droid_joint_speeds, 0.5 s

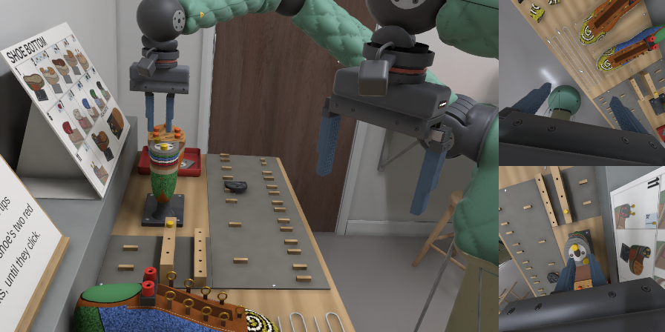R joints -16 121 14 98 -61 82 -35, 683 -617 224, 0 1 -100, 75 -66 -1, 25. L joints 115 14 -91 82 -67 98 -110, 769 -116 318, 0 0 -100, 0 -100 0, 110. Torso joints 530. Camera 1215 81 524, -70 -59 -40, -67 73 10

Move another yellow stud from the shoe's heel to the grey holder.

[0.02, -0.06, -0.07, 0.03, -0.07, -0.05, -0.01, 0.78, 0.00, 0.00, 0.00, 0.00, 0.00, 0.00, 0.00, 0.00, 0.000]
